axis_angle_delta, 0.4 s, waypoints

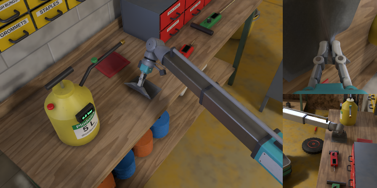R 825 517 939, -45 45 -77, -54 55 64, 4. Camera -71 577 1907, 65 -4 -76, -12 -99 -5

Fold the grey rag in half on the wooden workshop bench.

position: 2.4 -2.3 -1.9; rotation: -0.70 -0.71 0.01 9.6; gripper: 0.6
